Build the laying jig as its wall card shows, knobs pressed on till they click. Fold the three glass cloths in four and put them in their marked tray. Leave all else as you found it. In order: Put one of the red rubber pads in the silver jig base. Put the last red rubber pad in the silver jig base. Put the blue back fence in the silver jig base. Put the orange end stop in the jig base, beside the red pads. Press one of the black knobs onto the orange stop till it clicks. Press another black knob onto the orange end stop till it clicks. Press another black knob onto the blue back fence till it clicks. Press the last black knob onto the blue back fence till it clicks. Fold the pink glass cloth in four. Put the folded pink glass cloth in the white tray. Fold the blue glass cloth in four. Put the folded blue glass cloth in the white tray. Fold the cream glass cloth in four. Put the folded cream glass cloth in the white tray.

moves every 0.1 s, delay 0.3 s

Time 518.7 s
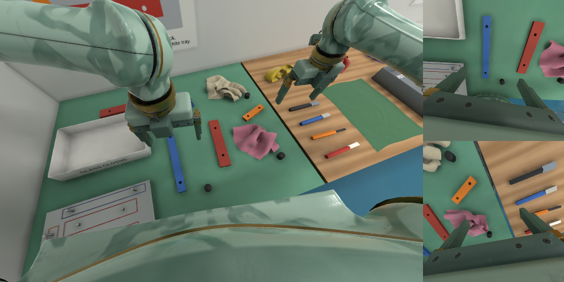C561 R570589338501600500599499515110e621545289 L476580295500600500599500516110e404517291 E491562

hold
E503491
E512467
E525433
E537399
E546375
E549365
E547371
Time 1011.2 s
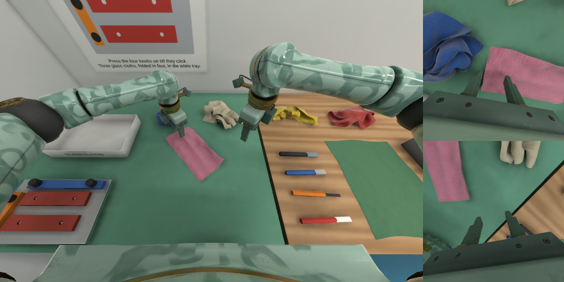C555 R531592323499600500564500576050e599542298 L465617345500600500565500424047e408553301 E500555

L500502500
L500505500
L499508500499500499500
L499508501
L499507501
L499506501
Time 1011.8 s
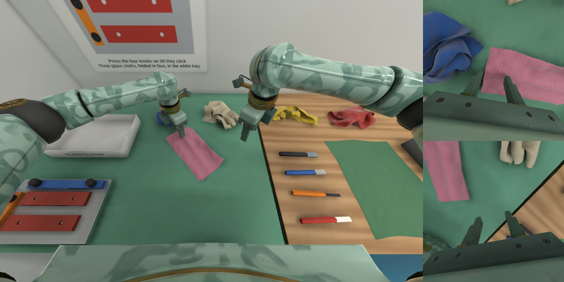C555 R531592323500600500564500576050e599542298 L465618345501600500565499424047e408554301 E500555

hold
hold
hold
L500500499
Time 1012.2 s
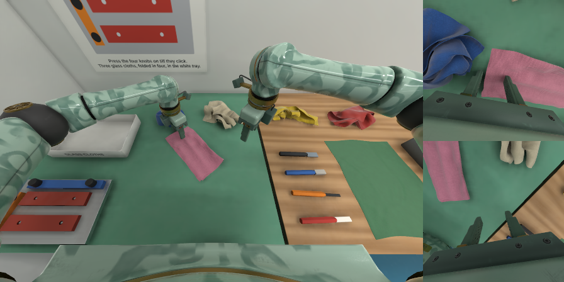C555 R531592323500600500564500576050e599542298 L464622346501600499565498424047e408556300 E500555

L500501499
L500502499
L500503500
L500503500
L500502500
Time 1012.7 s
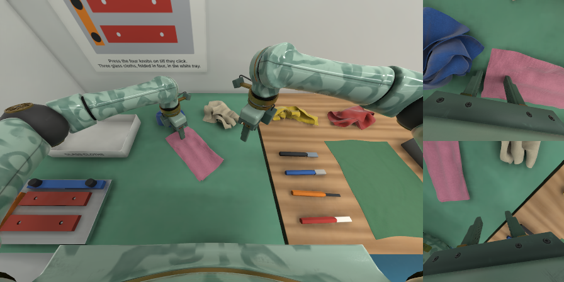C555 R531592323500600500564500576050e599542298 L464622346501600499565498424047e408556300 E500555

L500503499
hold
hold
hold
L501502499500500500497
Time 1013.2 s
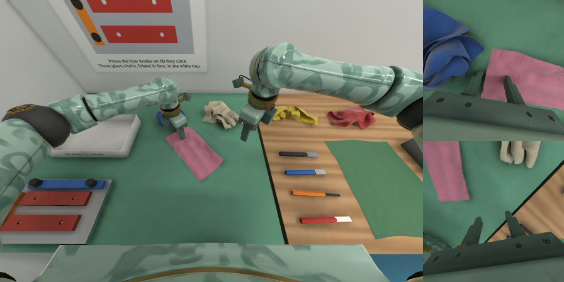C555 R531593323500600500564500576050e599542299 L464623346502600499565498424047e408557300 E500555

L502502498
L502502497500500500497
L503502496
L503502496500500500497
L502502497
L501502499500500500497
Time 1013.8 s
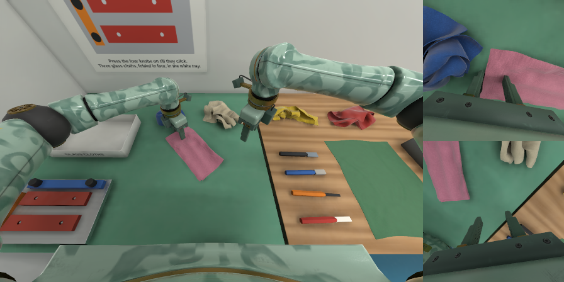C555 R531592323500600500564500576050e599542299 L465623346502600499565498424041e409557300 E500555

hold
L500502499500500500497
hold
L501503498501499500497
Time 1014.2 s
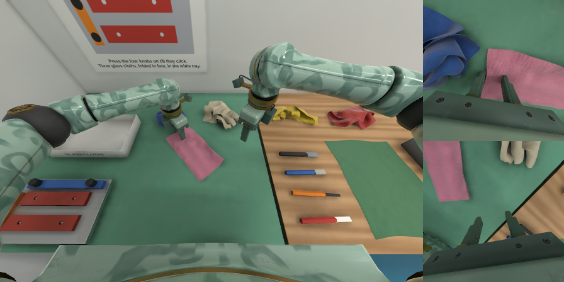C555 R531592323500600500564500576050e599542299 L465623345502600498565498424035e409557300 E500555

L502502496
L503503496500500501497
L503503496
L501503497500500500497
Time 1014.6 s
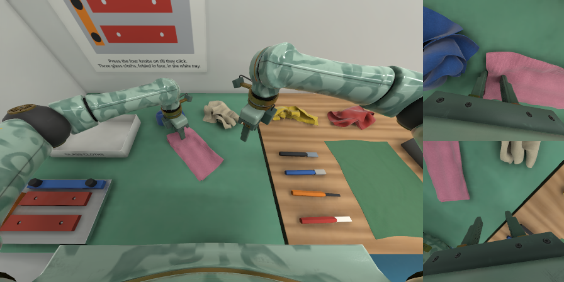C555 R531592323500600500564500576050e599542299 L466623344502600499565498424029e408557300 E500555

hold
L500503499500500500497
hold
L500503499500500500497
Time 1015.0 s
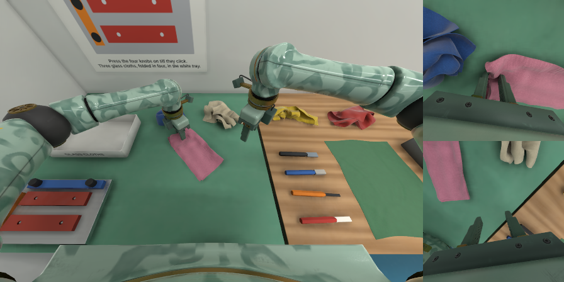C555 R531592323500600500564500576050e599542299 L467623343501600499565498424023e409557300 E500555

hold
hold
L499503500500500500497
L500503499
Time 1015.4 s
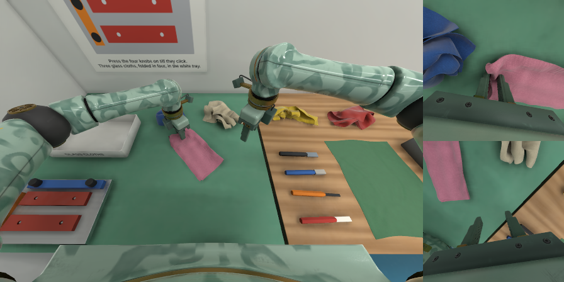C555 R531592323500600500564500576050e599542299 L467623343502600499565498424019e409557300 E500555

L500503499500500500497
L501502498
L501503498500500501497
L501503497
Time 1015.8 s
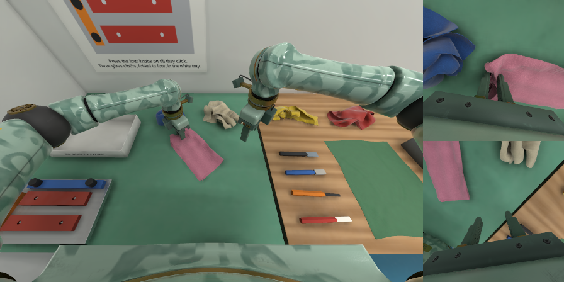C555 R531592323500600500564500576050e599542299 L467623343502600499565498424017e408557300 E500555

L502502497500500500497
hold
L501503498500500500497
hold
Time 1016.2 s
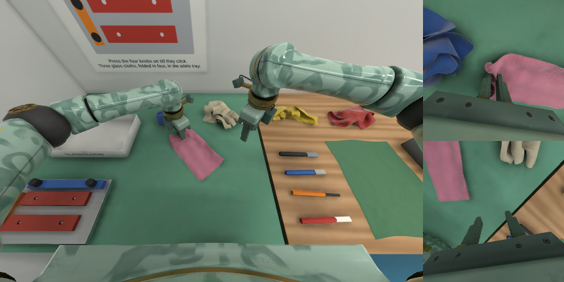C555 R531592323500600500564500576050e599542299 L467623343501600499565498424012e409557301 E500555

hold
hold
hold
L502497498
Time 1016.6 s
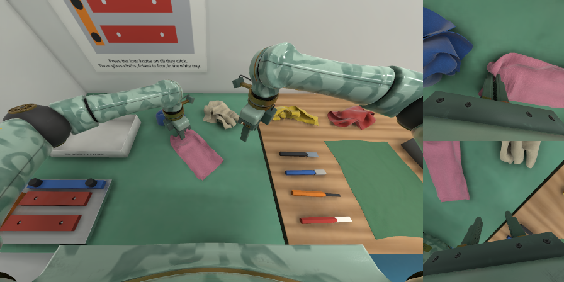C555 R531592323500600500564500576050e599542299 L467623342501600499565499424004e409557300 E500555

L503494495
L504488494500500500497
L505484493
L505481493
L505481493500499501507
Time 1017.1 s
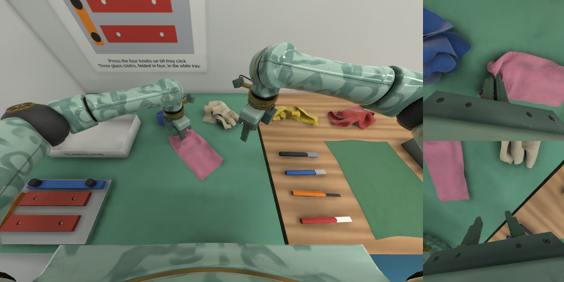C555 R531592323500600500564500576050e599542298 L468621341501600499565498424003e409556300 E500555

L505481493
L506481493
L506481492501500500500
L506481492
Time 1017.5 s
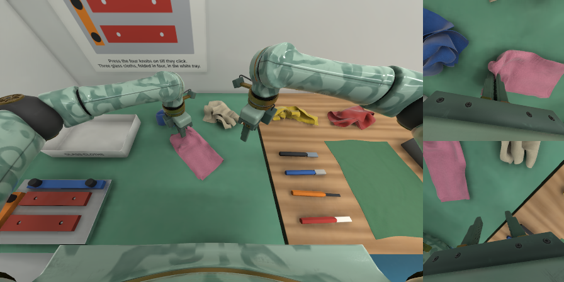C555 R531592323500600500564500576050e599542298 L470614338501600499566499424003e408552301 E500555

L506482492
L507482491499499500500
L507482491
L507482491
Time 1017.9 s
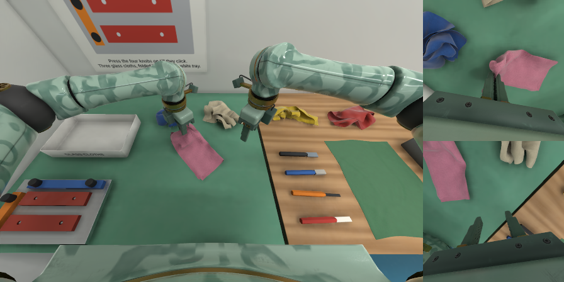C555 R531592323500600500564500576050e599542298 L473606335501600500566500425003e408547302 E500555

L507483491
L507483491500499500500
L507483491
L507482490
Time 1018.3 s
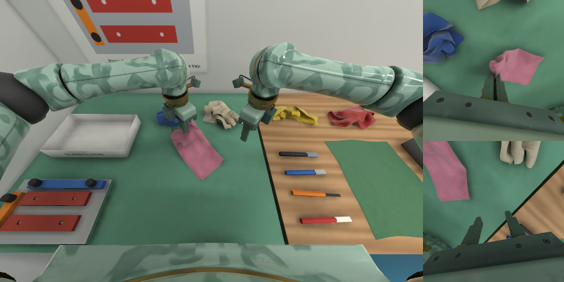C555 R531592323500600500564500576050e599542298 L476598332501600500566499425003e409541303 E500555

L507482490
L506482491500499500500
L505482492
L504482493
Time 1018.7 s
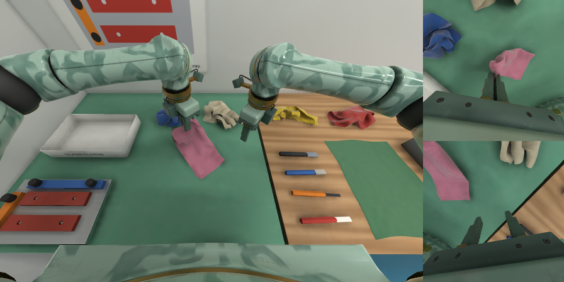C555 R531592323500600500564500576050e599542298 L479591328501600500567500426003e410536304 E500555

L502482493499497500500
L500481494499495500500
L498481495500494500500
L497480495500493500500
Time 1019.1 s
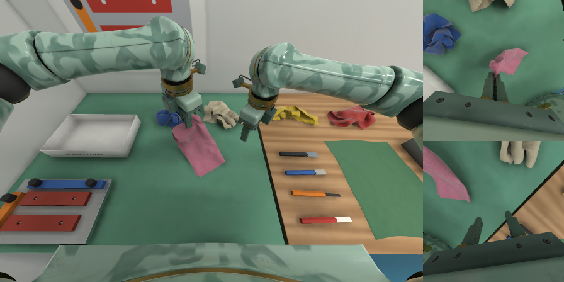C555 R531592323500600500564500576050e599542298 L481583325501600500568499427003e411530304 E500555

L496480496500492500500
L495481497500492501500
L493483498500493501500e496490496
L491484498500493500500e494491495
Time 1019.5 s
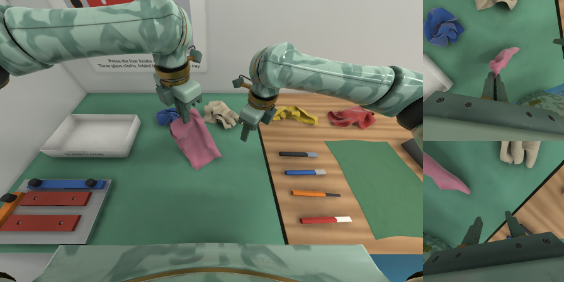C555 R531592323500600500564500576050e599542298 L480575323501600500575499434003e410523303 E500555

L489486499500492500500
L487488500499490500500
L485490502499489500500
L483491503500489500500
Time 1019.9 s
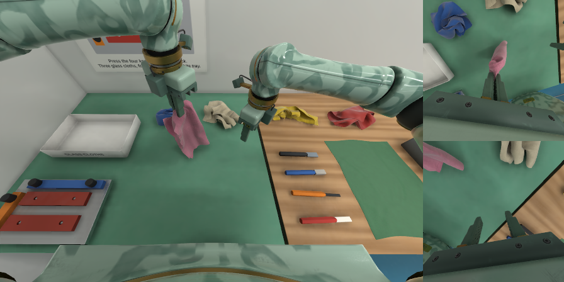C555 R531592323500600500564500576050e599542298 L477568322501600500582500442003e408518301 E500555

L482492503500490500500
L481493503500490500500
L480493504500489501500
L481494504500489501500
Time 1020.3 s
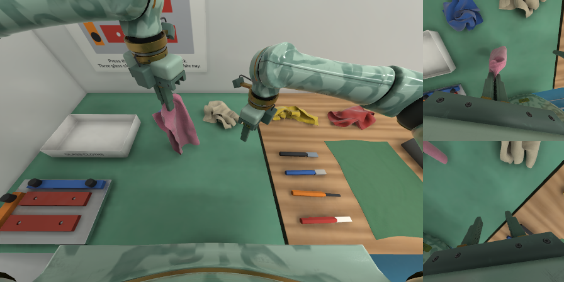C555 R531592323500600500564500576050e599542298 L470564324501600500590499455003e403514297 E500555

L481493503500490500500
L481493503500490500500
L481493503500490500500
L481493504500489500500
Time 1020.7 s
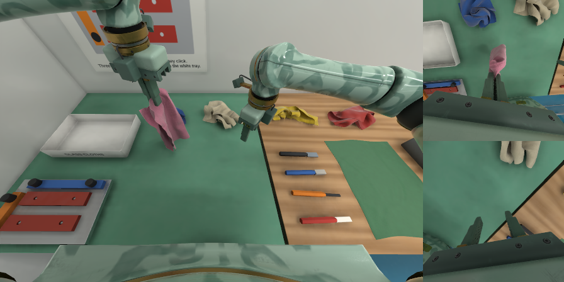C555 R531592323499600500564500576050e599542298 L462562325501600500595499470003e398512293 E500555

L481494503500489501500
L482494503500490501500
L485494503500492500500
L489496502500494500500
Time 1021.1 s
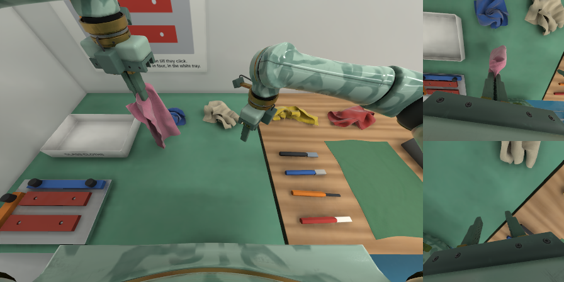C555 R531592323499600500564500576050e599542298 L454559327501600500599499485003e393511289 E500555

L494498501
hold
L500499499500499500500
hold
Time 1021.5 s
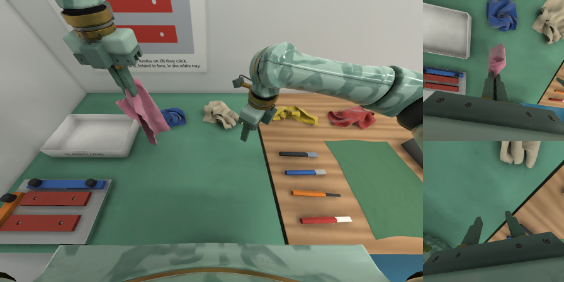C555 R531592323500600500564500576050e599542298 L448557328500600500600500495003e390509286 E500555

hold
hold
hold
hold
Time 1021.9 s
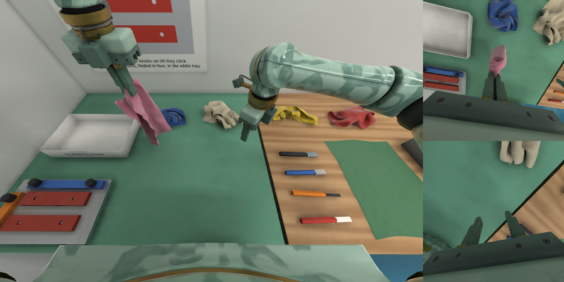C555 R531592323500600500564500576050e599542298 L448557328500600500600500496003e390509286 E500555

hold
hold
hold
hold
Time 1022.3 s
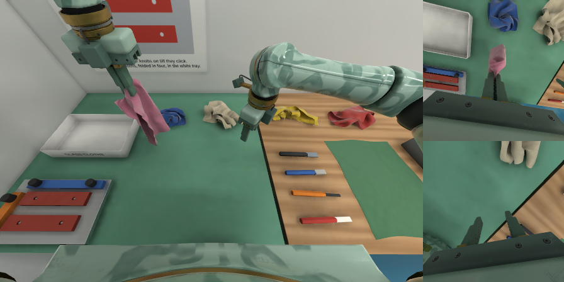C555 R531592323500600500564500576050e599542298 L448557328500600500600500496003e390509286 E500555

hold
hold
hold
L497499501
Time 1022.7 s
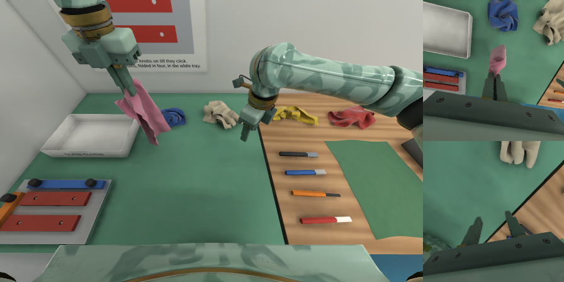C555 R531592323500600500564500576050e599542298 L448557328500600500600500496003e390509286 E500555

L492499502
L487500504500500501500
L484500505
L483500506500499501500
